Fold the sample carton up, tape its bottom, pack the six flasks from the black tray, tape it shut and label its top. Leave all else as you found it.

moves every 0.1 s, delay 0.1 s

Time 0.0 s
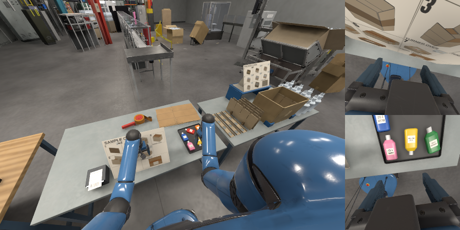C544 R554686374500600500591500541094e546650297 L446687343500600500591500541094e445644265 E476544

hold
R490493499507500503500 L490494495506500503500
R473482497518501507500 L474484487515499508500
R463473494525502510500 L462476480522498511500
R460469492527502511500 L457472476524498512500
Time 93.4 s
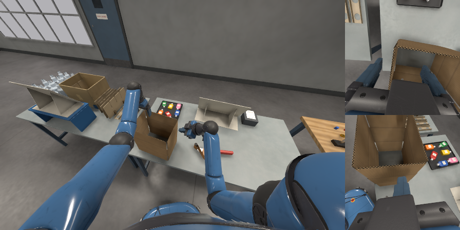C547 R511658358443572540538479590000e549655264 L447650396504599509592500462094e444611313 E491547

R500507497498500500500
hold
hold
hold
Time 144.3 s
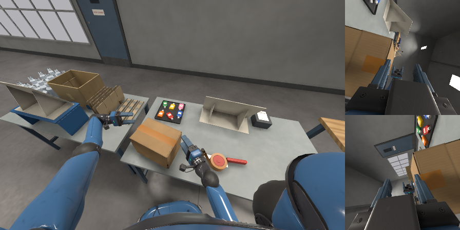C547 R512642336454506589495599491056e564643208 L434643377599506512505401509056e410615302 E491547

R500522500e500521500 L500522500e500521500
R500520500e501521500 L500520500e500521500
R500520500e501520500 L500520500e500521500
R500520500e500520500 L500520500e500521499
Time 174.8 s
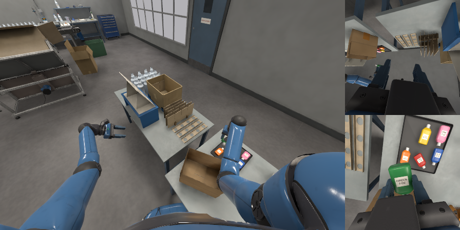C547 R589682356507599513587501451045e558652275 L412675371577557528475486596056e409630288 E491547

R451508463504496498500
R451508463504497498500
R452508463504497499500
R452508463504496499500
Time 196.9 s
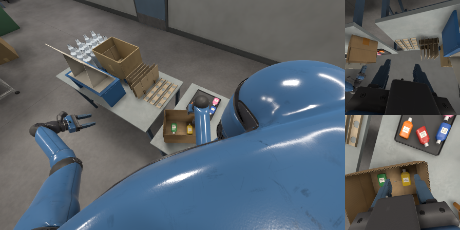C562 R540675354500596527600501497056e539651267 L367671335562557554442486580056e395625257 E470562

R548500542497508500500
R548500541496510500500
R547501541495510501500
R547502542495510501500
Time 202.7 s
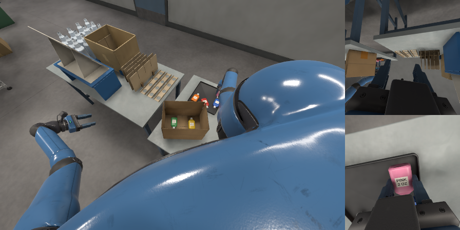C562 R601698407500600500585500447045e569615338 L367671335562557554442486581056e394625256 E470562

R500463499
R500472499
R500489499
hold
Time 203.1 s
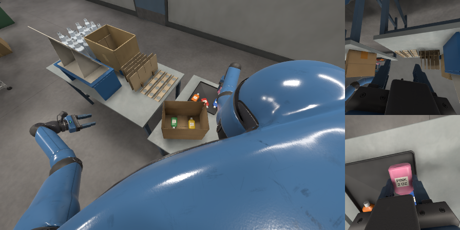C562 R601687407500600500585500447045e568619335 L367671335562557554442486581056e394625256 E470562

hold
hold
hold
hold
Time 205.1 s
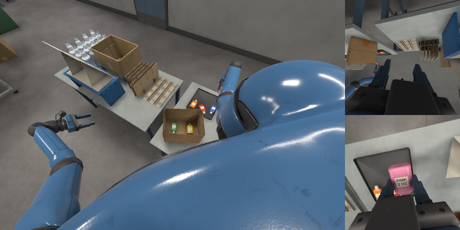C562 R601685407500600500585500447045e568619335 L367669335562557554442486581056e395626256 E470562

R500483500e500480500 L500483500e500480500
R500488500e500481500 L500488500e499480501
Re500489500 L500494500e499488501
R500498500
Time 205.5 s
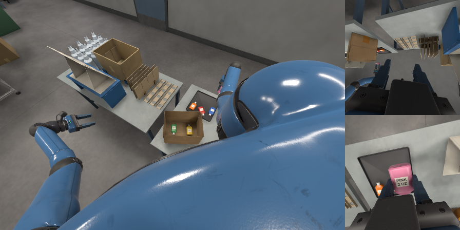C562 R601687407500600500585500447045e568619335 L367671335562557554443486581056e394625256 E470562

hold
hold
hold
R491490492501498499500
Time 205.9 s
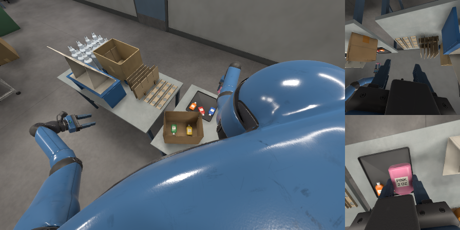C562 R601687407500600500585500447045e568619335 L367671335562557554442486581056e394625256 E470562

R481480483502496499500
R471480475503495499500
R462485470503494499500
R456490465503492499500
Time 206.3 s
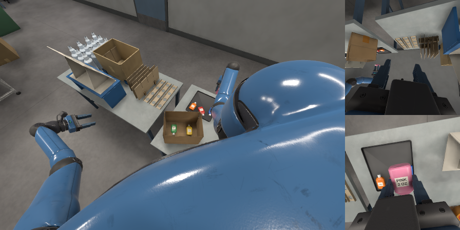C562 R589680398502600505589501453045e558634322 L367671335562557554442486581056e394625256 E470562

R453493462504491499500
R451495460504491500500
R450497459504491500500
R450498459504491499500
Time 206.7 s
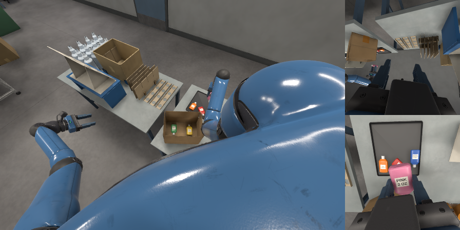C562 R568677381502599512594502466045e547646301 L367671335562557554442486581056e394625256 E470562

R449498459504491499500
R449499459504491499500
R450500459504491499500
R450501460504490499500
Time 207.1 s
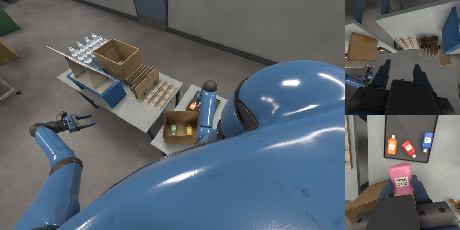C562 R546677363503598519598501479045e539651279 L367671335562557554442486581056e394625256 E470562

R450501460504490499500
R450502460505491500500
R450502459505491500500
R460502466503492500500
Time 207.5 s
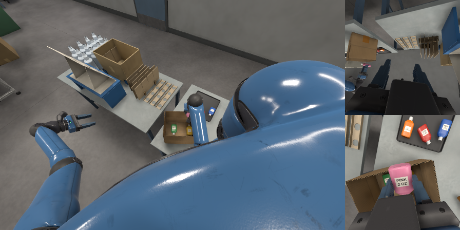C562 R524677346502596526600500493045e543650259 L367671335562557554442486581056e394625256 E470562

R480501483
R495501496500499501500
R499500501
R500500501
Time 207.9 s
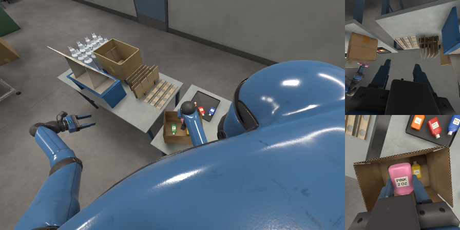C562 R518678341500596527600500497045e545649256 L367671335562557554442486581056e394625256 E470562

R500510499497500500500
R499531497491500500500
R499546496486500500500
R500550496485499500500
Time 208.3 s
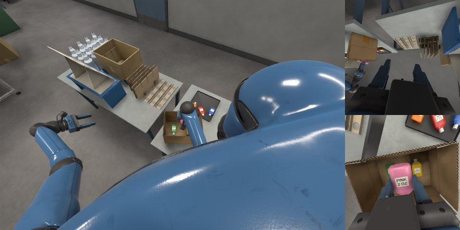C562 R518690341501599515600500497045e544650259 L367671335562557554442486581056e394625256 E470562

R500550497487499501500
R500550498491500500500
R500550499495501500500
R500549498
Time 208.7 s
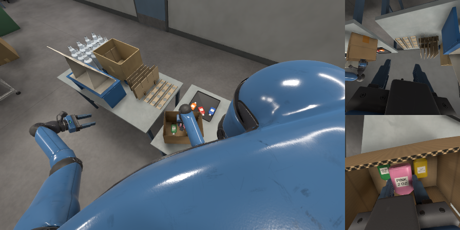C562 R518713339500600500600500497045e542650263 L367671335562557554442486581056e394625256 E470562

R500542499
R500530500
R500520500
R500517500
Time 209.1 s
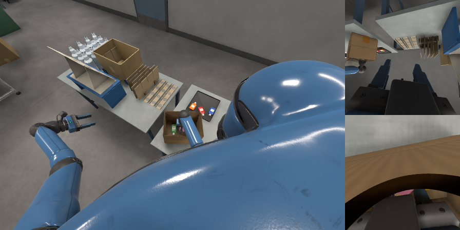C562 R518727339500600500600500497045e541651265 L367671335562557554442486581056e394625256 E470562

R500513500
R500506500
R500501500
hold
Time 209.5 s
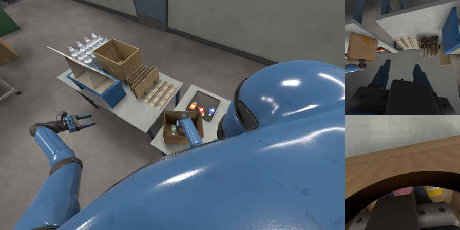C562 R518731339500600500600500497045e541651266 L367671335562557554442486581056e394625256 E470562

hold
hold
hold
R500499499
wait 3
R501500500500500500514
R501500500500500500511
hold
hold
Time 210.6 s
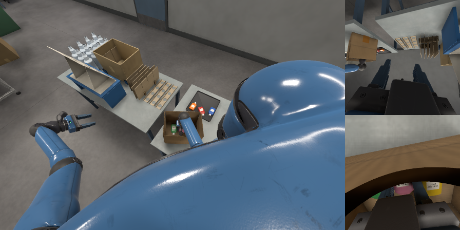C562 R518731339500600500600500497057e541651265 L367671335562557554442486581056e394625256 E470562

R500488500
R500464500
R500446500
R500440500501500500500
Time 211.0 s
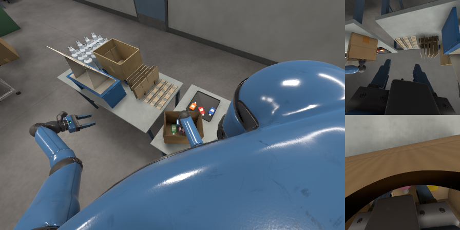C562 R518720339500600501600500497056e542650263 L367671335562557554442486581056e394625256 E470562

R500440501504500500500
R500441502509500499500
R500440503514500499500
R500439504517500499500
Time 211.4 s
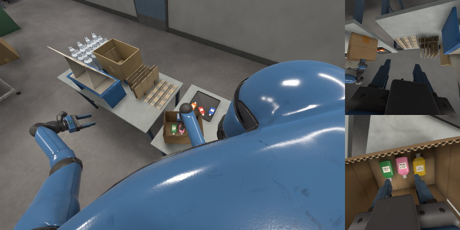C562 R518694340500599511600500497056e544650258 L367671335562557554442486581056e394625256 E470562

R502446514517495499500
R506462533514486497500
R510480546511478494500
R514495547507474490500
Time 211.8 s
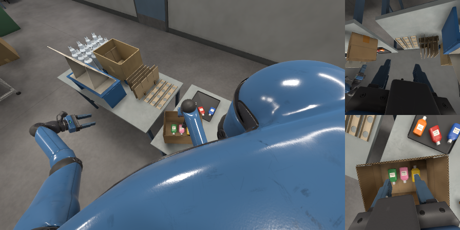C562 R520674350500594534599497511056e542650263 L367671335562557554442486581056e394625257 E470562

R517505543504472487500
R519510539502470486500
R519512536501469485500
R518514534500469485500
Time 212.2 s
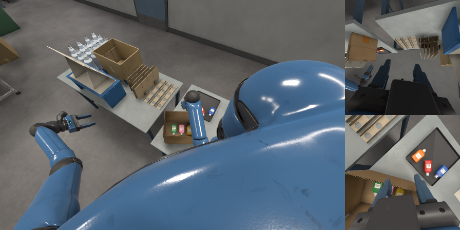C562 R527676368501592538583478552056e539651273 L367671335562557554442486581056e394625256 E470562

R518517533498468485500
R517519532497467485500
R516521531497467486500
R516523529496466486500
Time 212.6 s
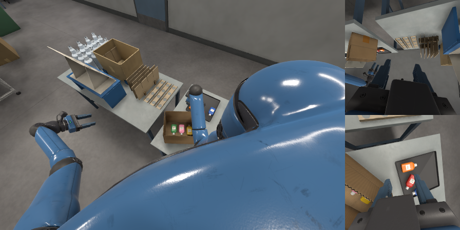C562 R535684383503593536542466584056e538650286 L367671335562557554442486581056e394625256 E470562

R516524527495466487500
R516525526495465488500
R515526524494465489500
R514528521493465490500
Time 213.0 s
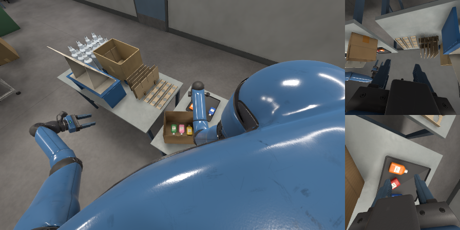C562 R542695395503595530488470595056e539647299 L367671335562557554442486581056e394625256 E470562

R512530518491464491500
R512532514489464493500
R510534507488467495500
R508536495486473498500
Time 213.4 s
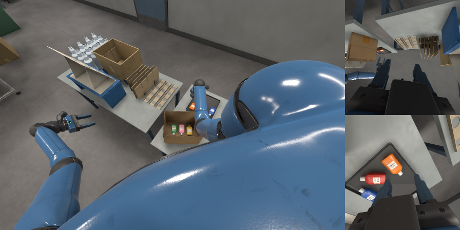C562 R547709402501599517437488577056e542640315 L367671335562557554442486581056e394625256 E470562

R505534488485479500500
R502519492491488500500
hold
R500499499
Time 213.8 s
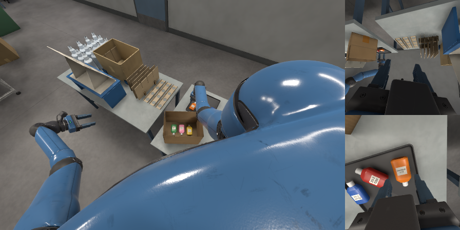C562 R549720399500600500419500559056e543635323 L367671335562557554442486581056e394625256 E470562

R500499498500500500500
R500500499
hold
hold
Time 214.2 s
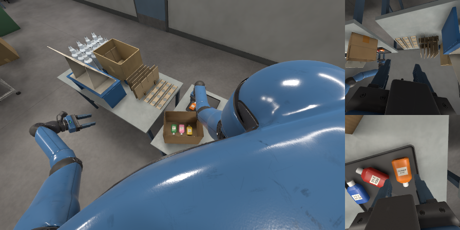C562 R549720399500600500419500559056e543635324 L367671335562557554442486581056e394625256 E470562

R497490500500499500500
R494482499500497500500
R495487499
hold
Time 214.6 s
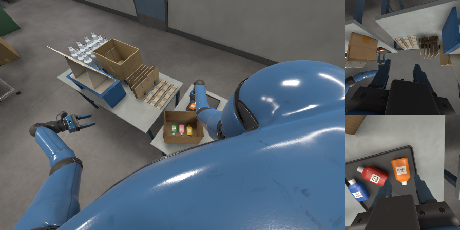C562 R547715399500600500418500557056e542637321 L367671335562557554442486581056e394625256 E470562

hold
hold
hold
hold
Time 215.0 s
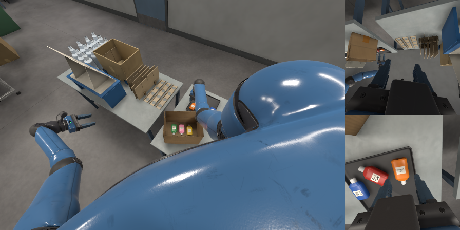C562 R547715399500600500418500557056e542637321 L367671335562557554442486581056e394625256 E470562

R500501499 L500502499
R500507499e500508499 L500507499e500507500
R500512500e500514499 L500512500e500514500
R500512500e500514499 L500512500e500514500
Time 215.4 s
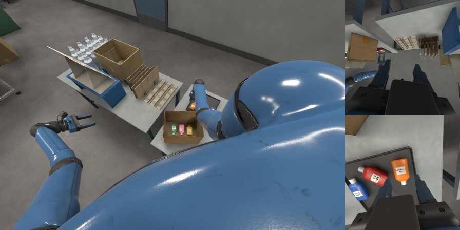C562 R547716399500600500418500557056e542638322 L367671335562557554442486581056e394626256 E470562

R500506501e500507500 L500506501e500507500
hold
hold
hold
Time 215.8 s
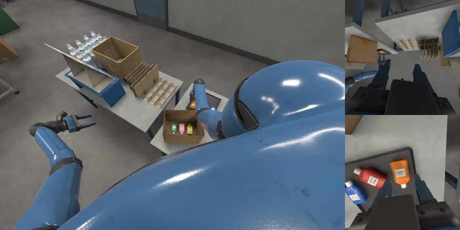C562 R547715399500600500418500557056e542636321 L367671335562557554442486581056e394625256 E470562

R500500499
R500501499
R502508499
R505516498500501500500
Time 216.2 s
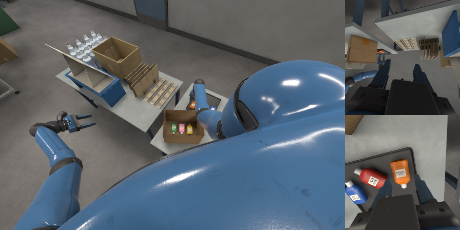C562 R547716399500600500418500557056e542636322 L367671335562557554442486581056e394625256 E470562

R504520498
R502520499
R500520500
R500519500
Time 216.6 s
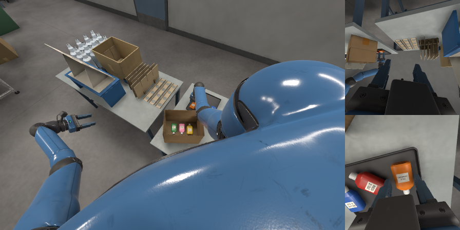C562 R549725398500600500418500557056e543634326 L367671335562557554442486581056e394625256 E470562

R500512501
hold
hold
hold
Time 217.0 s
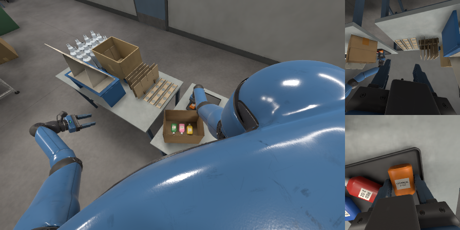C562 R549729398500600500418500557056e543632328 L367671335562557554442486581056e394625256 E470562

hold
R500500499500500500460
R500500499500500500460
R500500500500500500460
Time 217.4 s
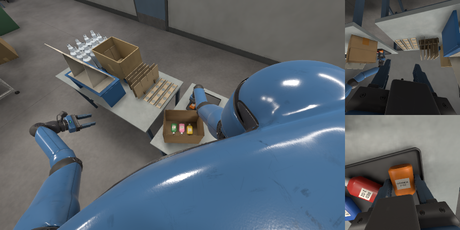C562 R549729398500600500418500557056e543632328 L367671335562557554442486581056e394625256 E470562

hold
R500499500
R500499499500500500460
R500498500500500500490
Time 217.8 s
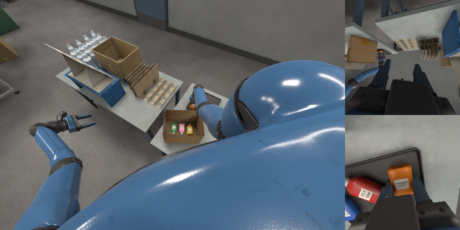C562 R549729398500600500418500557045e543632328 L367671335562557554442486581056e394625256 E470562

R500488501500500500490
R500475500500500500490
R500469499
R500470499
